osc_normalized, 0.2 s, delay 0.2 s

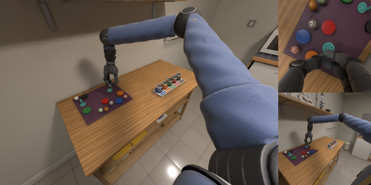R 867 -126 119, 2 11 -99, 72 69 9, 0, tips 0 -6 176, 15 10 177, -15 6 177. Base. Head -24 40. Camera 136 -39 627, 70 -31 -64, -41 -91 0

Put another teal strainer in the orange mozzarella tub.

[-0.045, -0.254, 0.038, 0.009, 0.009, 0.325, 1.00, 0.000, 0.000, 0.000, 0.000, 0.000, 0.000, 0.000, 0.000, 0.000, 0.000, 0.000, 0.000, 0.000, 0.000]
